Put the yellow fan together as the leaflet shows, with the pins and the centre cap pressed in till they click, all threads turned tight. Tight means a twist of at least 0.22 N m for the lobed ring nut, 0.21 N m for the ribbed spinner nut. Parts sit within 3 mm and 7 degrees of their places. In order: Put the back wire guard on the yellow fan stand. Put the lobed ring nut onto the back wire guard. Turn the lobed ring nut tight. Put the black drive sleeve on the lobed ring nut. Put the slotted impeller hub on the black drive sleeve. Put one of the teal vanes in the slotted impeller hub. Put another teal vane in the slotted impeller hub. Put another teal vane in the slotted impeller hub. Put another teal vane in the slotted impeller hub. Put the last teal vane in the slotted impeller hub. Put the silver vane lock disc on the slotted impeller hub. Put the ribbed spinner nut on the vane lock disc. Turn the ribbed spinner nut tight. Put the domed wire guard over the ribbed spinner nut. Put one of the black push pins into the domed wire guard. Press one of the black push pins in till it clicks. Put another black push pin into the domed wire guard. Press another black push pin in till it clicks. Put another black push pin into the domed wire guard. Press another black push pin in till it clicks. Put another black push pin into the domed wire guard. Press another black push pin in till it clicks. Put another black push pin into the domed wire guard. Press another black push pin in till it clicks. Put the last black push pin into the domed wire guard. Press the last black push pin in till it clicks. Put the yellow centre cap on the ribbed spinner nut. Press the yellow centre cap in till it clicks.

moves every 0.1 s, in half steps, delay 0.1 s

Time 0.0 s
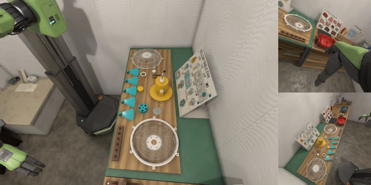C552 R376659286500600500590500457096t515488623i521606624m504606625r487607622e325567344

hold
E490501
E465503
E432507
E402510
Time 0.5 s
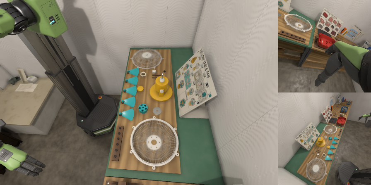C552 R376659286500600500590500457096t515488623i521606624m504606625r487607622e325567344

E385511
E387511
E407509
E441506
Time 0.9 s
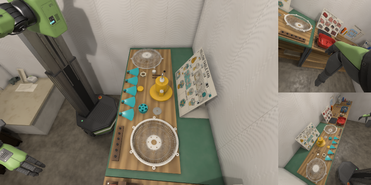C552 R376659286500600500590500457096t515488623i521606624m504606625r487607622e325567344

hold
hold
hold
hold
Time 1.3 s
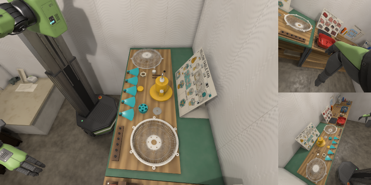C552 R376659286500600500590500457096t515488623i521606624m504606625r487607622e325567344

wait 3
Rr500499500
Ri501500500m501500500r500480501
Ri502500500m502500500r501448487
Rr502437457
Rr502456447
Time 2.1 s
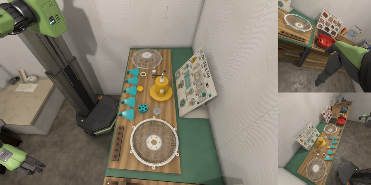C552 R376659286500600500590500457096t515488623i522605624m505606625r488570617e325567344

Ri501500500r502484459
Rr501498485
Rr500500494
R500500503t500504501i500493501m500496500
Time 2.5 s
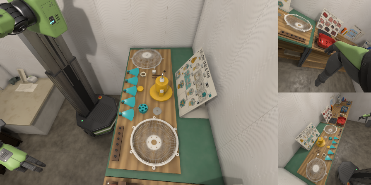C552 R376659286500600500590500457096t515488623i524605624m506606625r490540569e325567344

R504504513500496494500t500512501i500485501m500488500
R507508527500494489500t500511501i500486501
R510516544499490482500t500513500i500489500m500488500
R514520557499488476500t500512500i500489500m500488500
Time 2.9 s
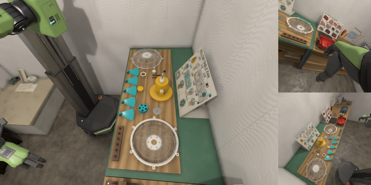C552 R377661289505600500592495460080t515499624i524591626m506595625r490540566e322568344

R521526567497486469500t500513500i500489500m500488500
R526532569496488467500t500513500i500490500m501488500
R532538572495490466500t500505500i500495500m501495500
R536540574492492466500t500503500i500497500m500495500
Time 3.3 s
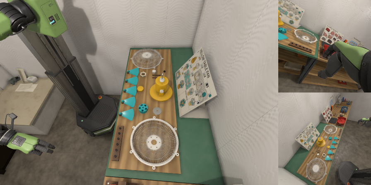C552 R383667304527596499591474469051t515514624i524579626m506581625r490540566e308580349

R542544577490494467500t500499500m500499500
R546548581489496469500t500510499i500494499m500494499r500500499
R549550581489500472500t500502500i500500499m500498500r501500500
R552550581487504473500t501511499i500495499m500494499r500500499
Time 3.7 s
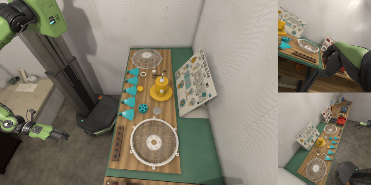C552 R393676320549587494584451475043t515518624i523574625m506577625r490540566e299605360

R553550582487506479500t500497500i500503500m500501500r500500501
R553550582487508482500
R553550579489510486500
R553548579490510490500
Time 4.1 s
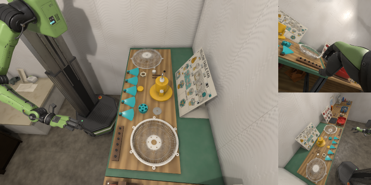C552 R404687337561577484574437476043t515518624i524576625m506576625r490540566e300629378

R552544578490510496500
R546540570490508499500
R536530551494506500500r500500499
R521520533497504500500
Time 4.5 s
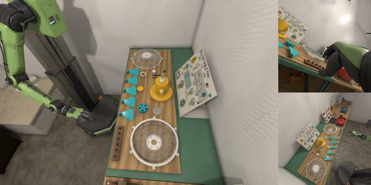C552 R415696352562574474570432476045t515517624i524577625m506577625r490540567e308646397

R508508517499502501500
hold
R497500500
hold
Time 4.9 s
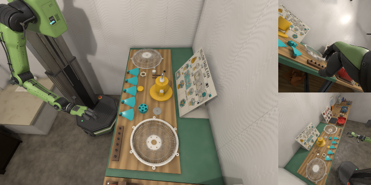C552 R417698355562574472570433476045t515517624i524577625m506577625r490540566e311650402

R500498500
R500490500e500490500
R500478500e500478500
R499472501e500470500
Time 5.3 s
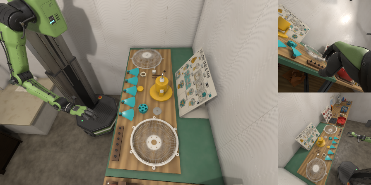C552 R417696355562574472570433476045t515517624i524577625m506577625r490540566e311649402

R499480501e500478500
hold
hold
hold
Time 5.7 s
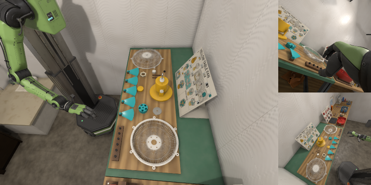C552 R417693355562574472570433476045t515517624i524577625m506577625r490540566e311644402

hold
hold
B502500495
B506500486
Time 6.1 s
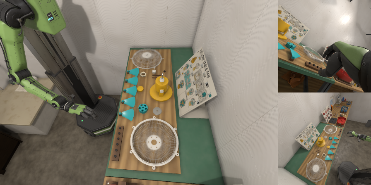C552 R417693355562574472570433476045t515517624i524577625m506577625r490540566e311645402

B511500474
B515500463
R500502497 B519499453
B522499444
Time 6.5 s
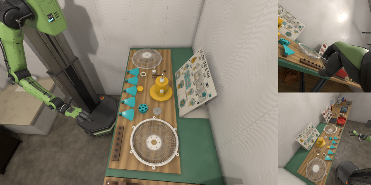C552 R411693347559574467568433470045t515517624i524577625m506577625r490540566e310645403

R498500499 B526498437
B529498431
B531498426
B531498423
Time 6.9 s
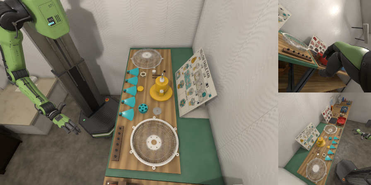C552 R395693330552574456560433458045t515517624i524577625m506577625r490540566e307644404

B533497420
B533497420
R498500499 B532497422
B531498426
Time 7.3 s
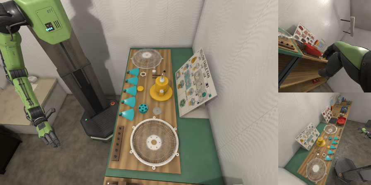C552 R375693316541574447550433446045t515517624i524577625m506577625r490540566e303644408

B529498431
B527498434
B524498441
B521499451
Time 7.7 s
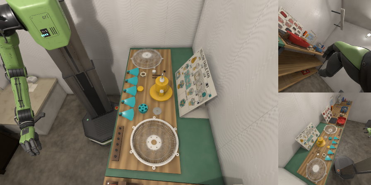C552 R349693305528574438536433435045t515517624i523577625m506577625r490540566e301644411

R502500502 B517499461
B512499470
B508499480
R502498502 B503499491
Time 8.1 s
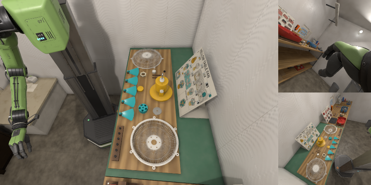C552 R337693303521574436529433432045t515517624i523577625m506577625r490540566e300644413

R502498500 B500499502
R502498500 B499499512
B500499522
B500499531
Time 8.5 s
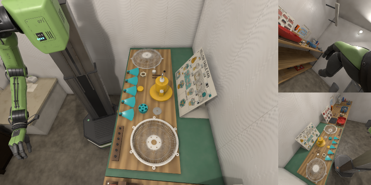C552 R338693302522574436530433432045t515517624i523577625m506577625r490540566e301644412

B500499540
R502500500 B500499548
B500499556
R502500500 B500499564
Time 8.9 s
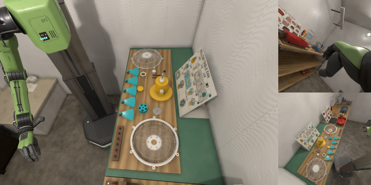C552 R356693298530574439538433437045t515517624i523577625m506577625r490540566e304645404

B501499569
B501499574
R502500500 B500499578
B500499582
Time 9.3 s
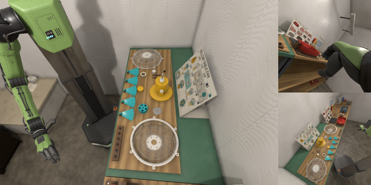C552 R381693297540574445549433444045t515517624i523577625m506577625r490540566e312645391

R501498503 B501499582
B501499583
B501499582
B501499581
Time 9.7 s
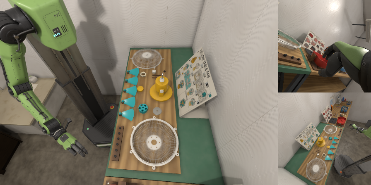C552 R419693304553574458562433460045t515517624i523577625m506577625r490540566e325645377

B501499578
B500499574
B500499569
B501499562
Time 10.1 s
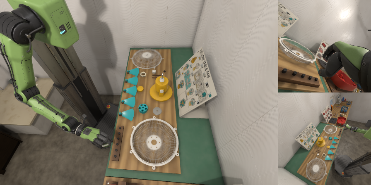C552 R448693318561574472570433475045t515517624i523577625m506577625r490540566e340645367

R499500499 B501499555
B501499548
B501499540
B501499531
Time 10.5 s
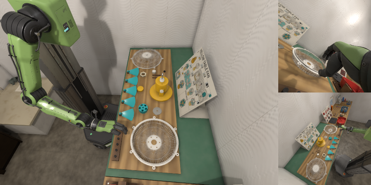C552 R465693331565574482573433486045t515517624i523577625m506577625r490540566e352645362

B501499522
R497500499 B501499511
hold
hold
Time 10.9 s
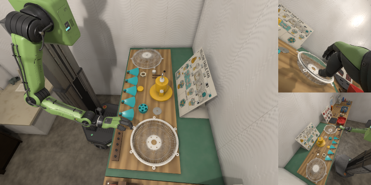C552 R471693336566574485573433490045t515517624i523577625m506577625r490540566e357645361

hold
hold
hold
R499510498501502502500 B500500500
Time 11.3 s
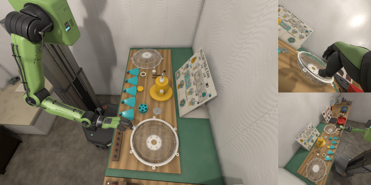C552 R471693336566574485573433490045t515517624i523577625m506577625r490540566e357645361

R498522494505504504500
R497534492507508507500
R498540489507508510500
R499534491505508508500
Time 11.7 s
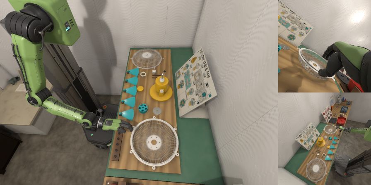C552 R470697335563576486575435486045t515517624i523577625m506577625r490540566e359645362

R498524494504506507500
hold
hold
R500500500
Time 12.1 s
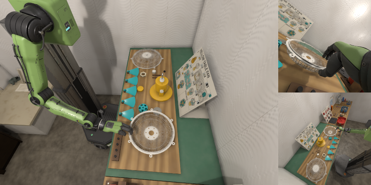C552 R470703333559580486577439481045t515517624i523577625m506577625r490540566e361646363

hold
R499500503
R495500515499498498500
R491500530
R487500546500496500500
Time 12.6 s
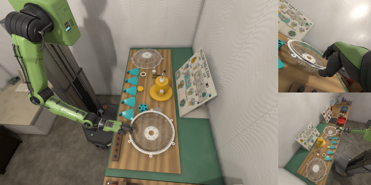C552 R469703334559579486577439482045t515517624i523577625m506577625r490540566e360646363

R487500556
R489500550500498500500
R494500535
R498498518
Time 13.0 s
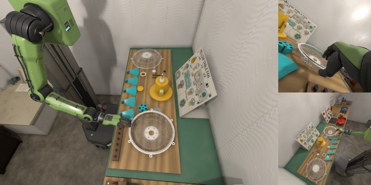C552 R467703345560579487577439483045t515517624i523577625m506577625r490540566e357647370

hold
hold
hold
R507510500500502500500
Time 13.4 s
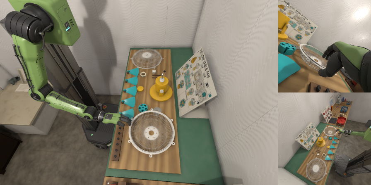C552 R467703347560579487577439483045t515517624i523577625m506577625r490540566e356648372

R514522500
R519526500500504500500
R519524500
R518522498500502500500
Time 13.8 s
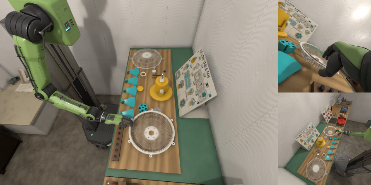C552 R470707347559579486577439482045t515517624i523577625m506577625r490540566e360649373

R516520499500502500500
R514518500
R512514500500502500500
hold
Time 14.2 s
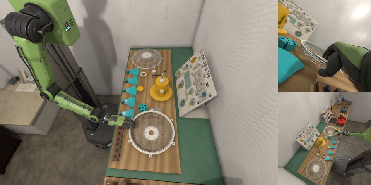C552 R473711347559579485577439481045t515517624i523577625m506577625r490540566e365651375

hold
hold
hold
hold
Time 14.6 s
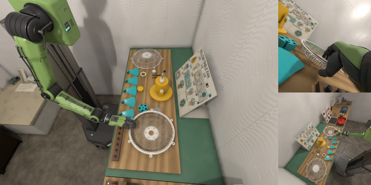C552 R473712346559579485577439480045t515517624i523577625m506577625r490540566e367651375

Rt500505500i500496500m500496500
hold
Rm500496500
Rt500504500i500496500m500496500
R501500502m500496500
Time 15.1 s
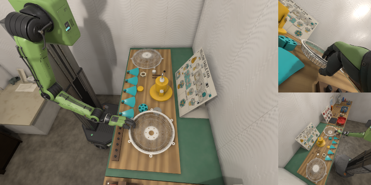C552 R473712346559579485577439480037t515521624i523573625m506573625r490540566e367651375

Rt500503500i500497500m500496500
Rt500503500i500497500m500496500
R500500500t500503500i500497500m500496500
Rt500503500i500497500m500496500
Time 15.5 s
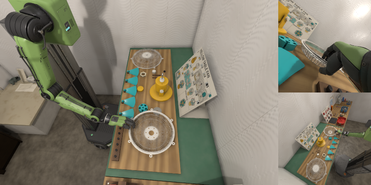C552 R473712347559579485577439481029t515525624i523569625m506568625r490540566e367651375

Rt500503500i500497500m500496500
Rt500504500i500497500m500496500
Ri500497500m500496500
Rt500504500i500497500m500496500
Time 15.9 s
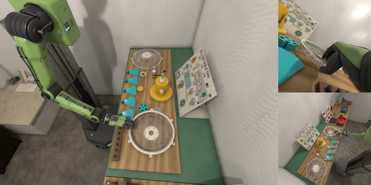C552 R473712347559579485577439480022t515528624i523566625m506564625r490540566e367651375

Rt499504500i500497500m500496500
Ri500497500m500496500
Rt500504500i500496500m500496500
Rt500504500m500496500
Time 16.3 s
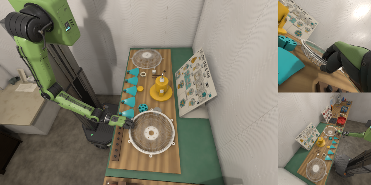C552 R473712346559579485577439480012t515532624i523561625m506558625r490540566e367651375

Rt500504500i500496500m500495500
Rt500504500i500496500m500495500
Rt500504500i500496500m500501500
Rt500504500i500496500m500502500
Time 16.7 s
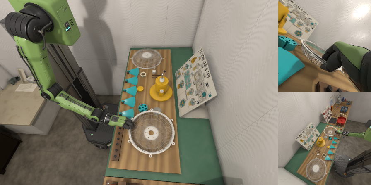C552 R473712346559579485577439481003t515537624i524557625m507554626r490540566e367651375

Rt500504500i500496500
Rt501507498i499497499m499495498
Rt503525488i497488494m499486493r500501498
Rt506540475i495480489m498479487r500500497
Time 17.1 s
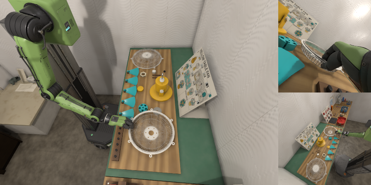C552 R473712346559579485577439480000t515539624i524555626m506554625r490540566e367651375

Rt507543471i495478488m498478486
Rr500500497
Rt506540473r500500497
Rm498477486
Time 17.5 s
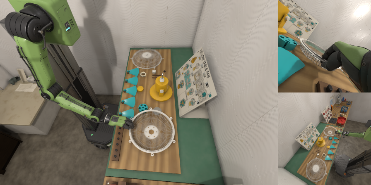C552 R473712346559580485577439480000t515543623i524553624m506554625r490540563e367651375

Rr500501497
R500494500
R500486500
R501476497m498477485r500501497
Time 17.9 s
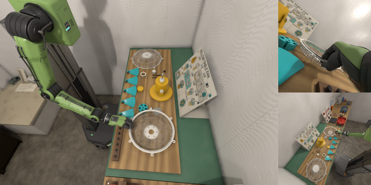C552 R473711347559580485577439480000t515543623i524553624m506553625r490541559e366651375

R501464497501498497500
R501452497
R499442498499498498500
R501442497499498498500
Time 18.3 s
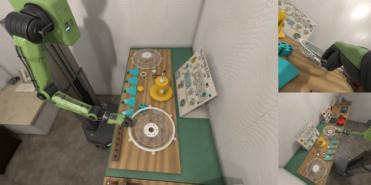C552 R473703346559580486577439481000t515543623i524553624m506554625r490542556e362650373

R501452497499498498500
R502468499
hold
hold
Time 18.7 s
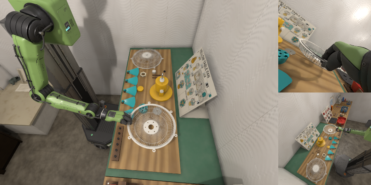C552 R473694346559580486578440482000t515543623i524553624m506554625r490542556e358648370

hold
hold
R503498501501500497500
R501498497
R494494487497496492500
